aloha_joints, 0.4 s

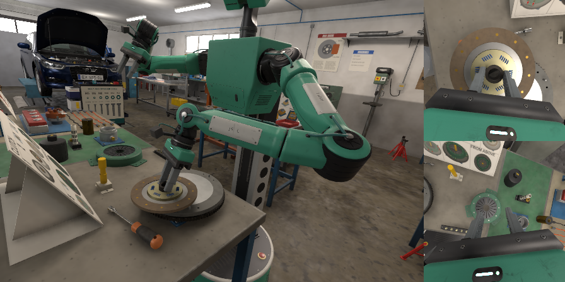R joints 77 56 -55 133 -108 103 32, 509 -248 394, 49 0 -87, 50 -82 28, 45. L joints 44 52 -60 121 45 -84 -125, 534 237 119, 35 -3 -94, -10 -100 -1, 37. Torso joints 731. Base. Camera 766 729 445, -58 -74 -33, -80 59 9
[0.765, 0.903, -1.055, 2.104, 0.790, -1.462, -2.189, 0.33, 1.351, 0.985, -0.959, 2.315, -1.882, 1.798, 0.566, 0.41, 0.731, 0.000, 0.000, 0.000]

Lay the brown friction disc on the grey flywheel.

[0.711, 0.890, -1.112, 2.304, 0.706, -1.542, -2.071, 0.00, 1.350, 0.985, -0.959, 2.315, -1.883, 1.797, 0.566, 0.41, 0.731, 0.000, 0.000, 0.000]
